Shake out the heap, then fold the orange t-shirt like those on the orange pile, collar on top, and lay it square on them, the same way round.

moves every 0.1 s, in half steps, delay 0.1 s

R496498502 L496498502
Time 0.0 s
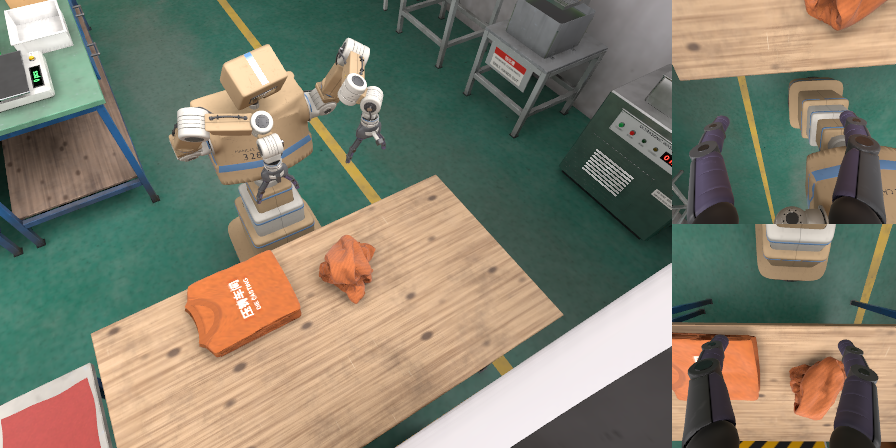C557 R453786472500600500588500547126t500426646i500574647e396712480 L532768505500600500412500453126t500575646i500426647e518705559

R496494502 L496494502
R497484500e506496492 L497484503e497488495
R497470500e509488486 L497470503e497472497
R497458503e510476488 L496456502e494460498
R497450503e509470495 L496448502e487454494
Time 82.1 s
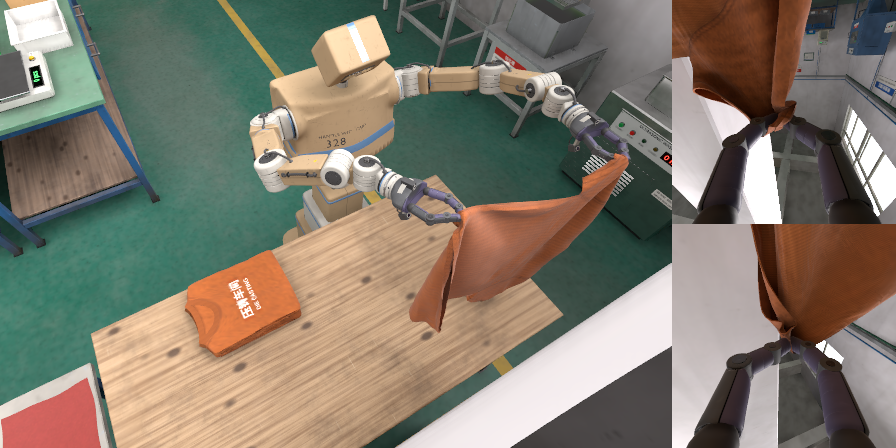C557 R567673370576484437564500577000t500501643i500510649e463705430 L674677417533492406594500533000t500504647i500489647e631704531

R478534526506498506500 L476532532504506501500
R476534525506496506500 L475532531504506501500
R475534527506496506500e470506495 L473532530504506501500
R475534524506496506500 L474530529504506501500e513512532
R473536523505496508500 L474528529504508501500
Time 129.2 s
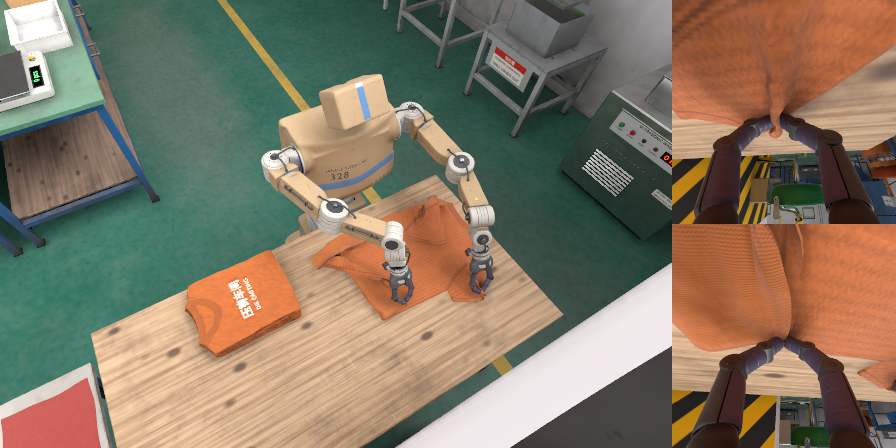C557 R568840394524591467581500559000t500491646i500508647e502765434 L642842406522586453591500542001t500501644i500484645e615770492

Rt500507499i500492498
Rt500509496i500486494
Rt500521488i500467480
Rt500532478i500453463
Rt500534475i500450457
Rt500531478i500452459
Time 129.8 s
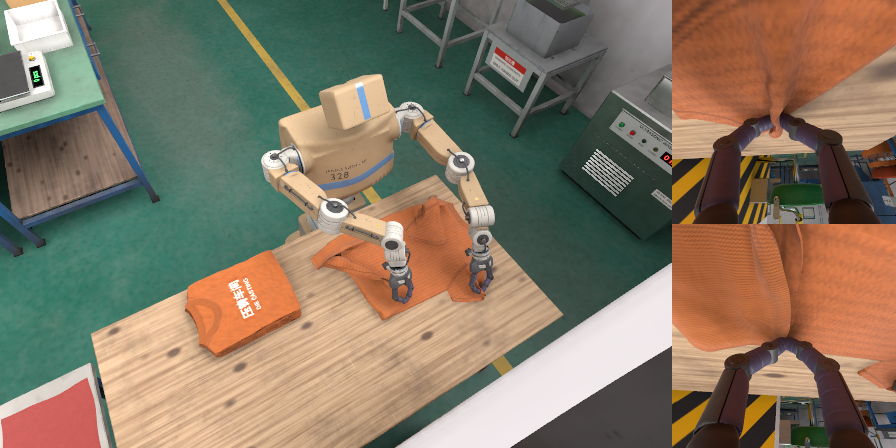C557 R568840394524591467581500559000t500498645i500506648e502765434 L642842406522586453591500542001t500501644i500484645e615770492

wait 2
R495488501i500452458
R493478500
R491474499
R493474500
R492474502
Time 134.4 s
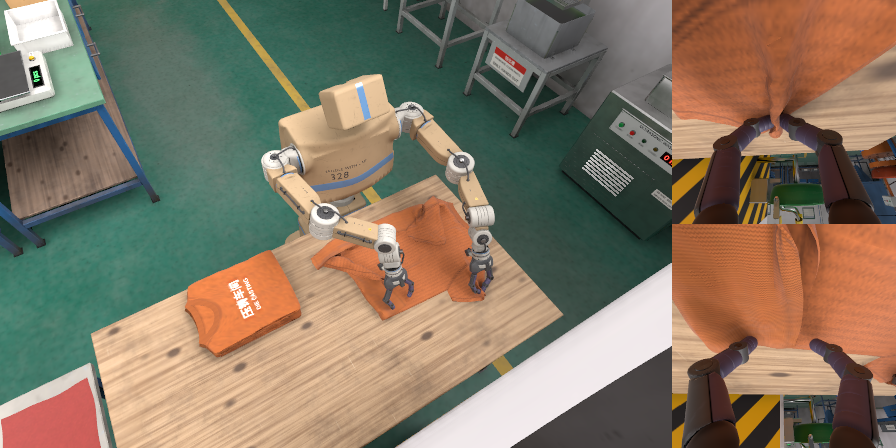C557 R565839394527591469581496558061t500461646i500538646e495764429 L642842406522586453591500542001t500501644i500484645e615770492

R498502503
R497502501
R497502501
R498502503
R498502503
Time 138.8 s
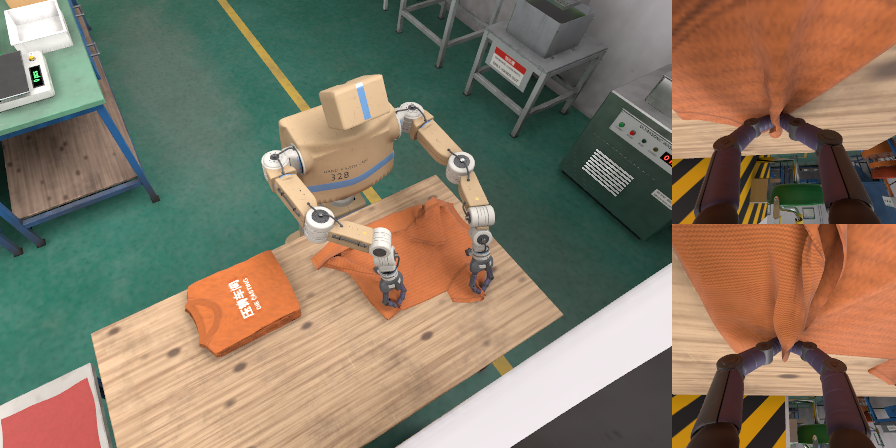C557 R561840391527591469581496559000t500492644i500509645e491765426 L642842406521586453591500542001t500501644i500484645e615770492

R497496501
hold
hold
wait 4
R495488501
R493478500
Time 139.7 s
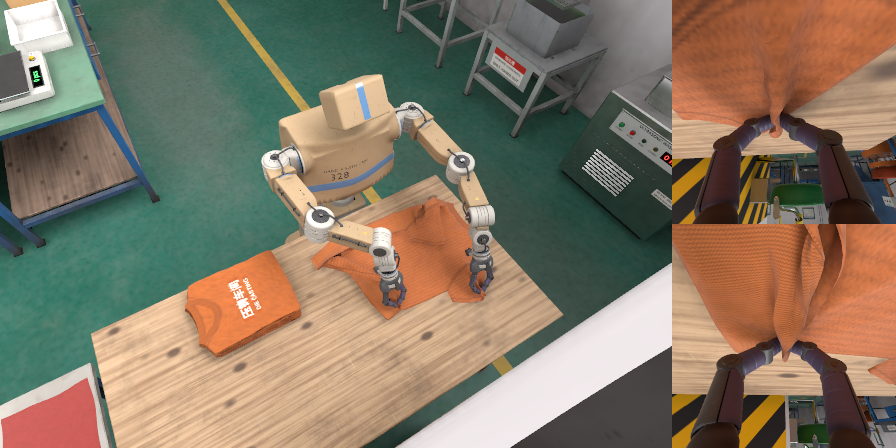C557 R561840391527591469581496559000t500492644i500509645e491764426 L642842406521586453591500542001t500501644i500484645e615770492

R493474500
R495474501
R493474500
R493474500
R493474500
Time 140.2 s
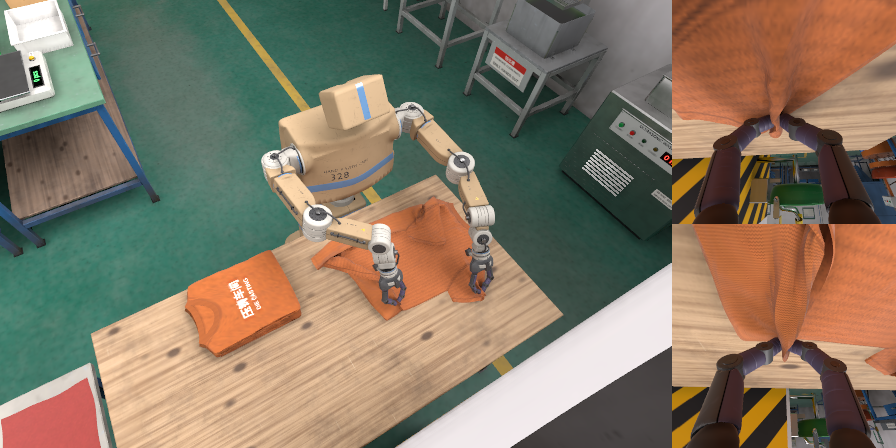C557 R560834390527591469581496559000t500492644i500509645e490761425 L642842406521586453591500542001t500501644i500484645e615770492

R493476500
R495484501
hold
hold
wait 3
R492492498
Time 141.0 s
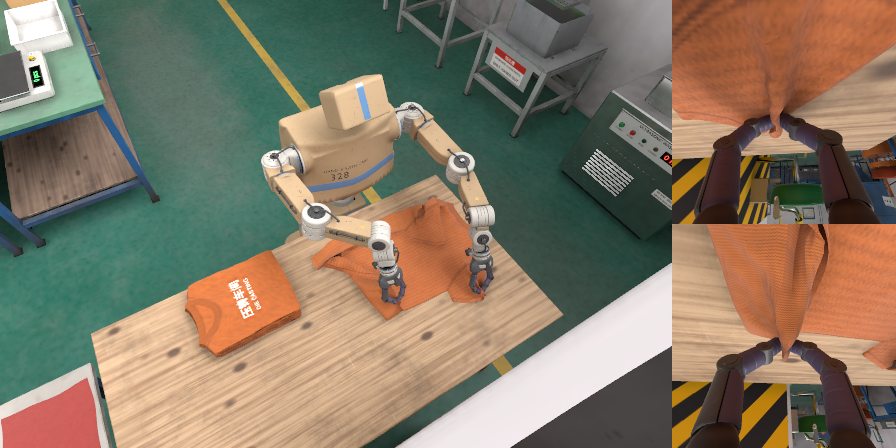C557 R559830390527591469581496559000t500492644i500509645e489759425 L642842406521586453591500542001t500501644i500484645e615770492

R486486496502502501500
R479480492501504503500
R474476489501504503500
R470476489501504503500
R466478487500504504500
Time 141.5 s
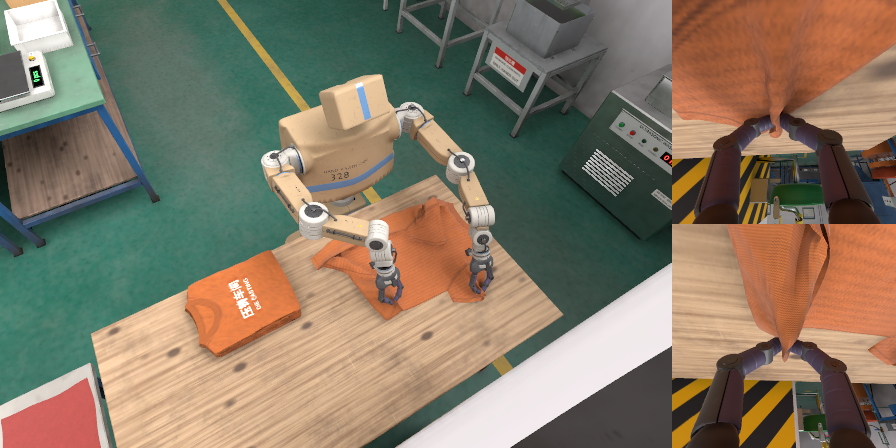C557 R555826388525592469582497557000t500492644i500509645e487756424 L642842406521586453591500542001t500501644i500484645e615770492

R467482485500504504500
R466486487501504505500e491486499
R464492486e481482496
R465496484
R464502483
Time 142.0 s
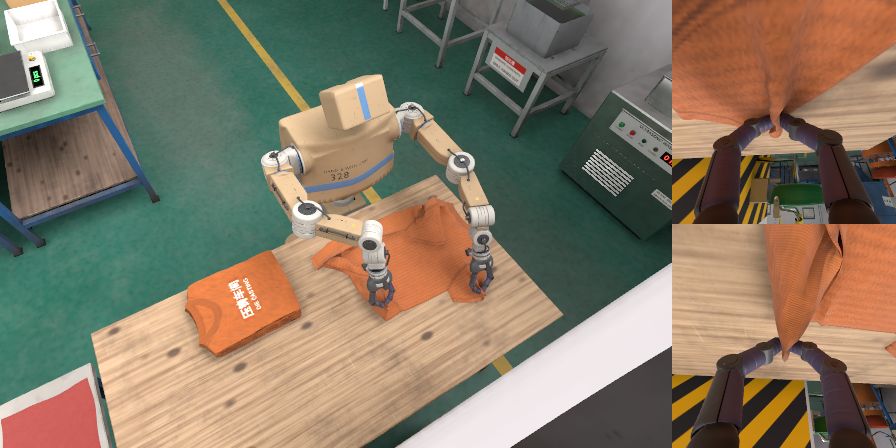C557 R546823383521593469584500554000t500492644i500509645e482752423 L642842406521586453591500542001t500501644i500484645e615770492

R465506484
R465508484
R467508485
R467510485
R467514485
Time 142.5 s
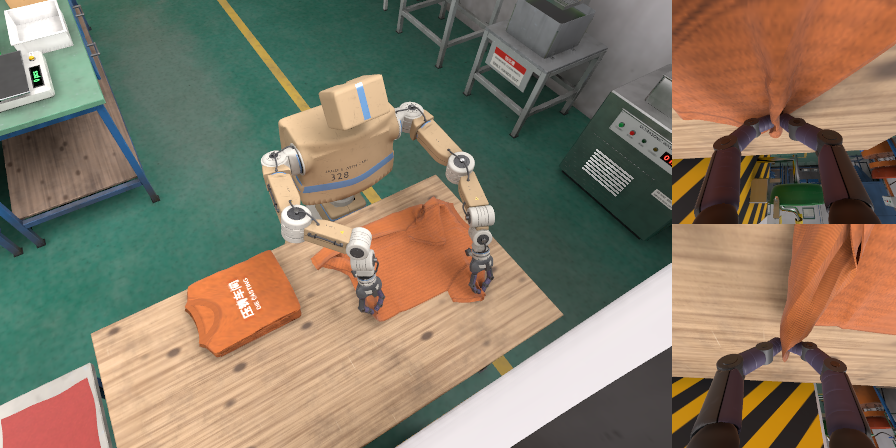C557 R537825378521593469584499554000t500492644i500509645e474753419 L642842406521586453591500542001t500501644i500484645e615770492

R470516484
R470518484
R472520488
R476524490
R478528489
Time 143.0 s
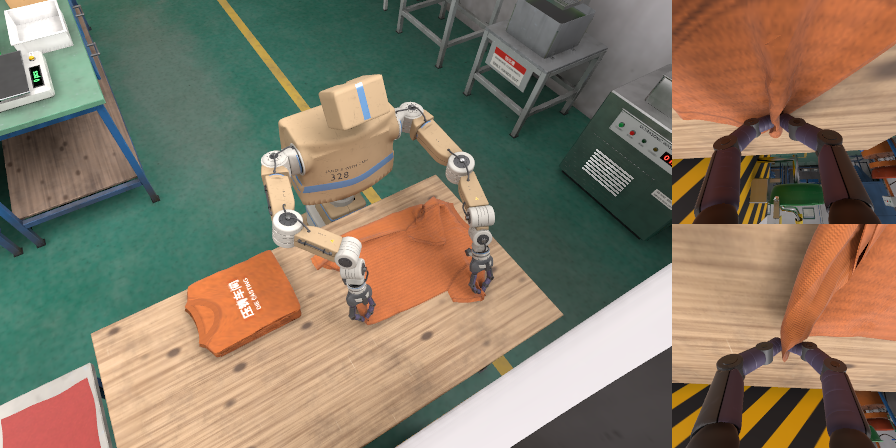C557 R530831373521593469584500554000t500492644i500509645e468756417 L642842406521586453591500542001t500501644i500484645e615770492

R478526489
R484522492
R488516497
R493506500
hold
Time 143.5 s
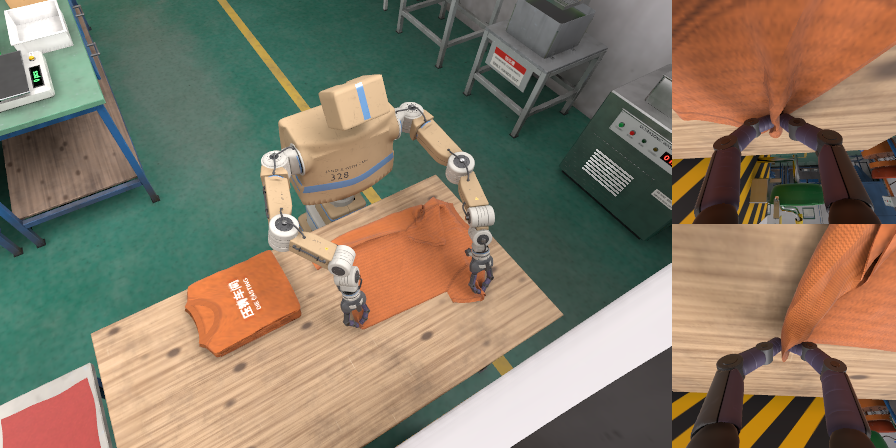C557 R526837371521593469584500554000t500492644i500509645e464760416 L642842406522586453591500542001t500501644i500484645e615770492

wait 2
R499498502
Rt500528482i500459469
R499500502t500519489i500469480
R498502503t500500498i500493495
R496504502t500487502i500512501
R493504500t500484502i500516502
R491504499t500484502i500518503
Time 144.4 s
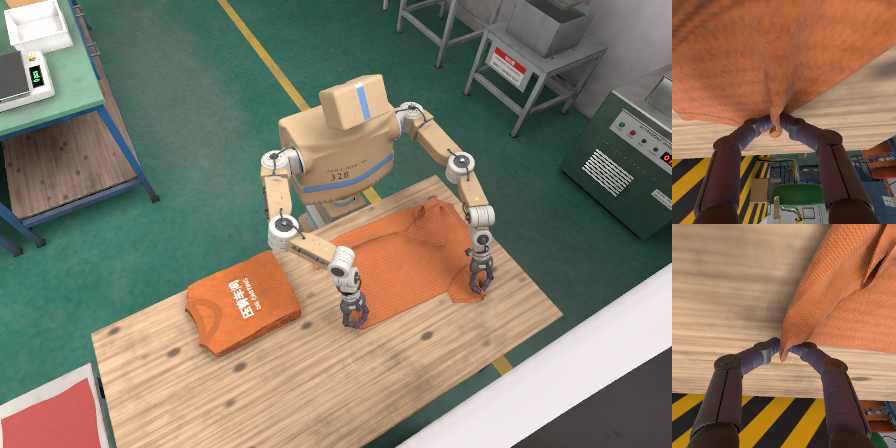C557 R526838371521593469584500554004t500488644i500509644e464761416 L642842406522586453591500542001t500501644i500484645e615770492

R489504498t500494501i500509502
R484502495i500502500
R479500492t500502500i500499500
R476498490
R472496488
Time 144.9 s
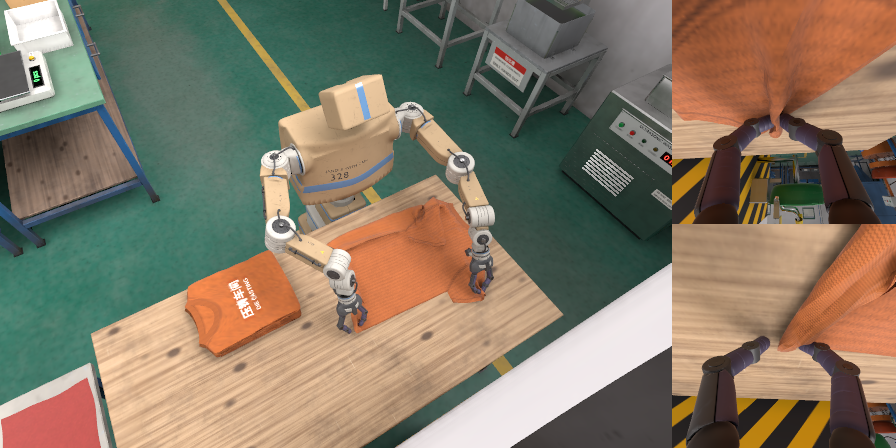C557 R522840369521593469584500554032t500475646i500524647e461762415 L642842406522586453591500542001t500501644i500484645e615770492

R471496487
R468494488
R470492489
R474490489
R484492495
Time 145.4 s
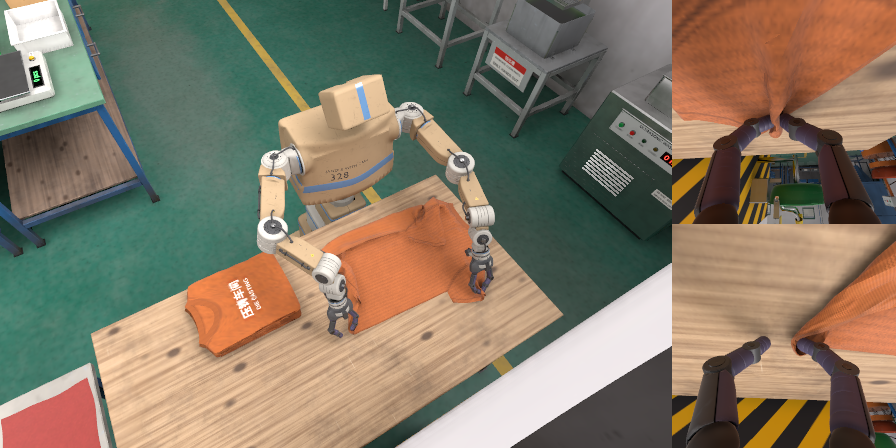C557 R514839365521593469584499554031t500476646i500523647e455762415 L642842406522586453591500542001t500501644i500484645e615770492

hold
hold
R501496503
hold
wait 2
R499480506500494500500t500492500i500508500
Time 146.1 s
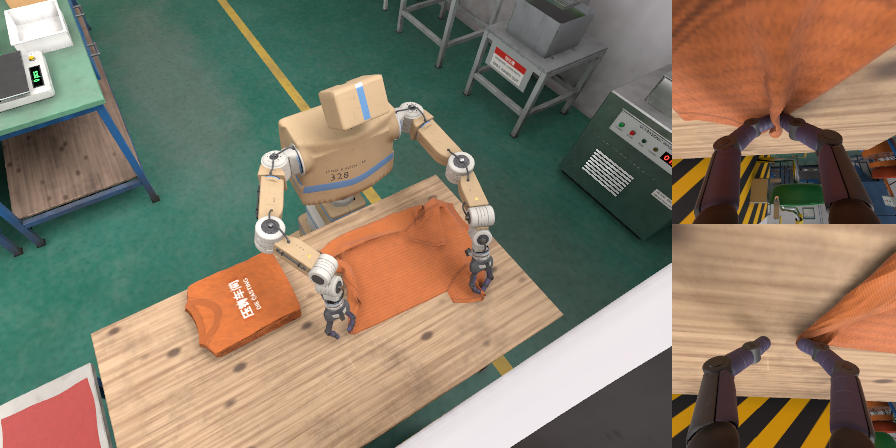C557 R512839364521593469584500554031t500476646i500523647e454762415 L642842406522586453591500542001t500501644i500484645e615770492

R497462510501486503500t500480500i500520500
R497442517502478504500t500472500i500529500
R499430521502472504500
R501444526503468502500
R502464532502464504500i500505499
